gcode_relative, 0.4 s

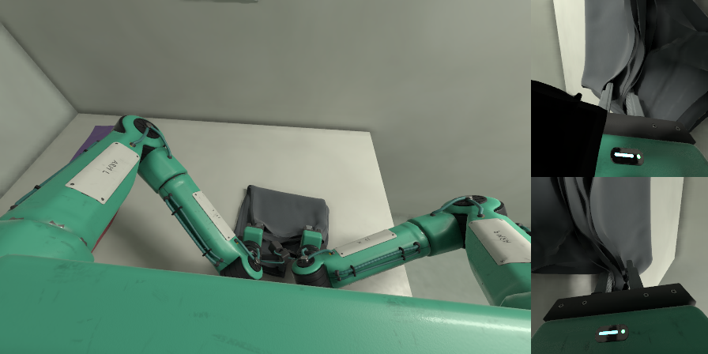R 385 -97 832, 73 -8 -68, 67 -6 74, 27. L 379 54 833, 73 -8 -68, -68 6 -73, 25. Base. Head 6 54. Camera 127 7 1483, 58 6 -82, 10 -100 0

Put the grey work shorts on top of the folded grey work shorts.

T1 G91 G1 X-12.0 Y1.3 Z1.4 A0.0 B1.2 C0.0 S26.6
T2 G91 G1 X-10.8 Y0.4 Z1.5 A0.4 B1.6 C0.0 S24.6
